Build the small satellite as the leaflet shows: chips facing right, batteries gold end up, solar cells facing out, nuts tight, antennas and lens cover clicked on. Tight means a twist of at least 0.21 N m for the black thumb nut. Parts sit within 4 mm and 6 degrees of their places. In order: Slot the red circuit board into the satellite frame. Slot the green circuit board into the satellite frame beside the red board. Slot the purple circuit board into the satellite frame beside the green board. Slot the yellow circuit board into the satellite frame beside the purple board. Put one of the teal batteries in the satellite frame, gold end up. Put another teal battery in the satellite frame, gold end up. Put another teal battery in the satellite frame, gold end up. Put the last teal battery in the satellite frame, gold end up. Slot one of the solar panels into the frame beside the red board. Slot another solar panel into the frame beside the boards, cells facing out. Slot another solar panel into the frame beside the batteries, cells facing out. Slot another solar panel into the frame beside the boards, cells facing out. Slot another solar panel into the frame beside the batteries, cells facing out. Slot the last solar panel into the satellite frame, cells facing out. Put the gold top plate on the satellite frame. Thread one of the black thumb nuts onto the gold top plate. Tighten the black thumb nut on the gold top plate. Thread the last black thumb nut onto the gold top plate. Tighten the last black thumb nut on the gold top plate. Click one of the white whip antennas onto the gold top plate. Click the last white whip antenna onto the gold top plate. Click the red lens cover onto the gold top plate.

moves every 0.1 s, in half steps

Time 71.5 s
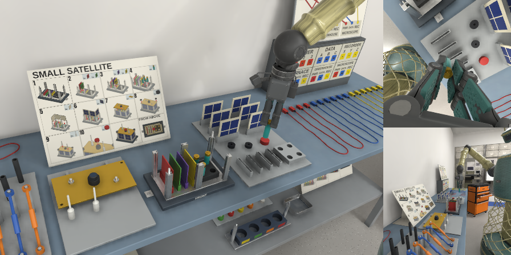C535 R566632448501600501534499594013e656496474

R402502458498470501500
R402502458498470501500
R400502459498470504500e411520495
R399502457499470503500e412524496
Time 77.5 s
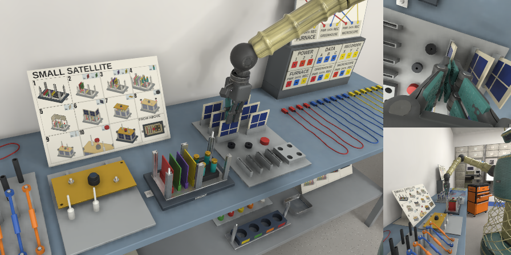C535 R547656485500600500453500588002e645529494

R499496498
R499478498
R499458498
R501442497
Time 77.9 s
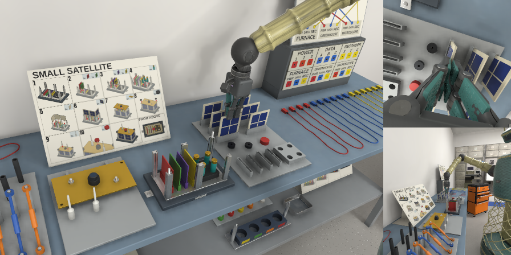C535 R547650485500600500453500588002e647526493

R499432498e529476493
R500416500e532474491
R499402498e534466486
R495396492500504500500e526460481
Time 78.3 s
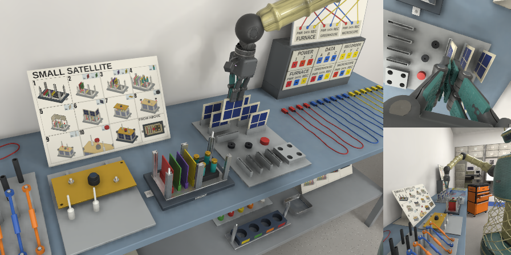C535 R547631485499600500453500588002e654520491

R487400482500512500500e512458478
R471428466499522498500e483460473
R457458451499530498500e456462471
R451480446500536500500e443466470
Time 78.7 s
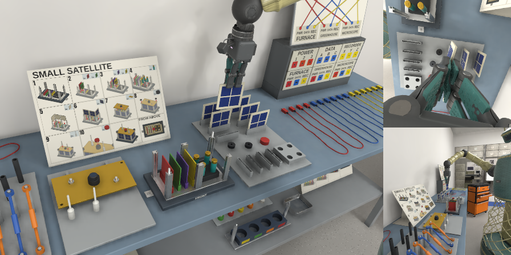C535 R541618479500600500467500594002e651511485

R453494445500536500500e440470469
R456500442500536500500e440474469
R455500443500536500500e440474469
R453498445498536501500e441476466
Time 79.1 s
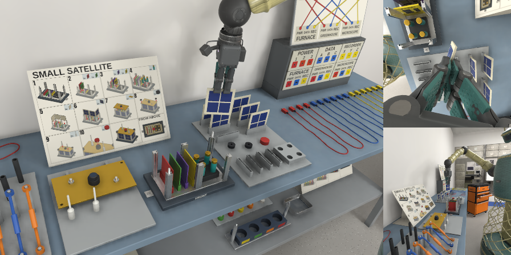C535 R530617465500600500498500600002e638505478

R454498446498536501500e443476463
R454498446500536500500e442478461
R454498446500536500500e441480459
R453500445500536500500e443480458
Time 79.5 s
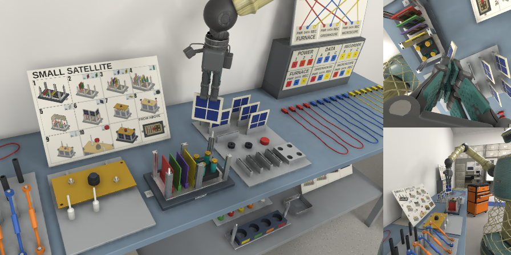C535 R520617453501600500526499596002e624499469

R455500443499536503500
R456500445499536503500
R454498446500536500500
R454500446500536500500e446488452
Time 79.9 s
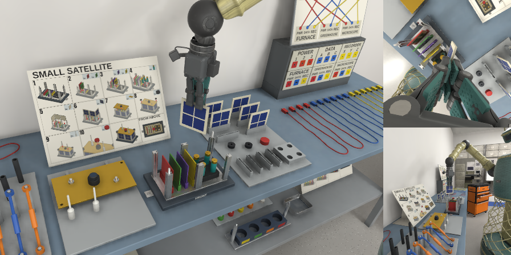C535 R509617441500600501552499585002e611495458

R453500445498536501500
R456500445498536501500
R456500445500536500500
R455500443500536500500e451494446
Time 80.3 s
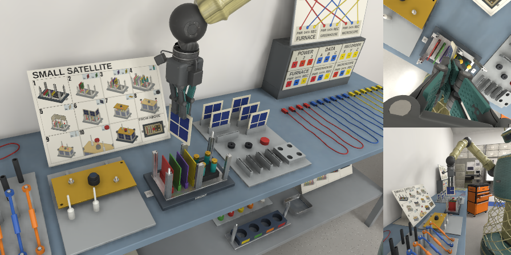C535 R499617429501600500574499568002e599493446

R455504443500536500500e453500449
R456520450498534501500
R462536455499530503500
R476544473501518502500
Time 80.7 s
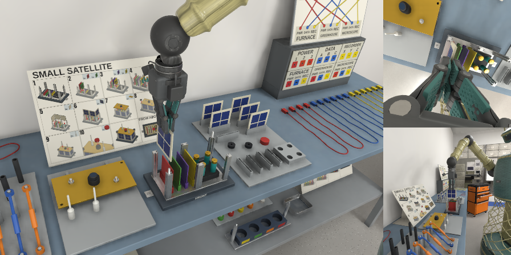C535 R490623419500600500588500548002e588494435

R491542489500506500500
R500526500
hold
R502498499
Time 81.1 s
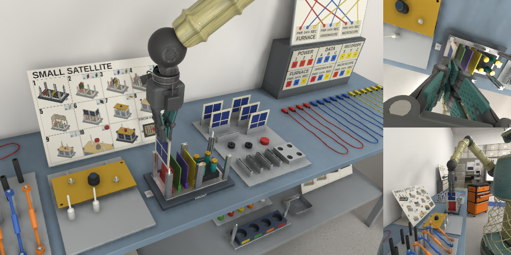C535 R490627419500600500588500547002e584497433

hold
hold
hold
hold
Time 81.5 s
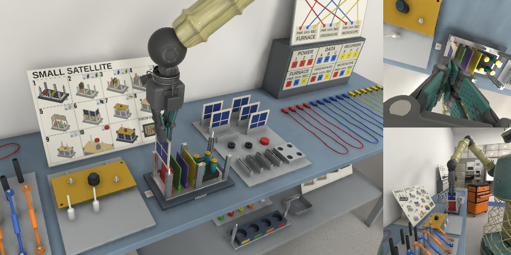C535 R490627418500600500588500547002e584496433

R500498500
hold
R498500501
hold
hold
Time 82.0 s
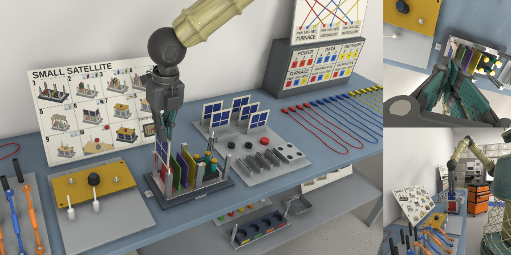C535 R489627419500600500588500547002e584497433

R501508497
R500516496
R501518497503500501500
R501514497e493506500
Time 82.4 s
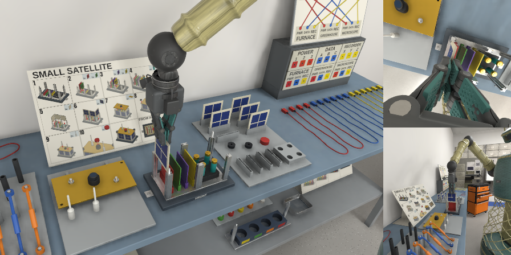C535 R490630418500600501588500547002e582497432

R500508500e496506505
hold
hold
hold
